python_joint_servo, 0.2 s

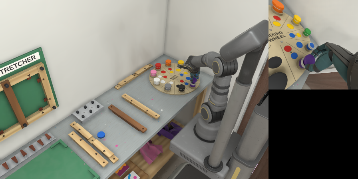R joints 27 -4 -5 131 -49 40 87, 321 -256 63, 0 1 -100, 9 -100 -1, 34, tips 13 15 104, 18 62 105, 4 61 105. Torso joints 495. Base. Camera -224 878 1019, 52 -55 -65, -74 -68 -1
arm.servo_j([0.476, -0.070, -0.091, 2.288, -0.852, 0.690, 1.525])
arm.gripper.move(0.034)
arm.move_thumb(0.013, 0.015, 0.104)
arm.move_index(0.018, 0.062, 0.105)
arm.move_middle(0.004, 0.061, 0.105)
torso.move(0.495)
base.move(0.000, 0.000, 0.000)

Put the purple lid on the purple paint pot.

arm.servo_j([0.479, -0.057, -0.089, 2.296, -0.879, 0.674, 1.565])
arm.gripper.move(0.019)
arm.move_thumb(0.014, 0.033, 0.100)
arm.move_index(0.017, 0.050, 0.103)
arm.move_middle(0.004, 0.056, 0.104)
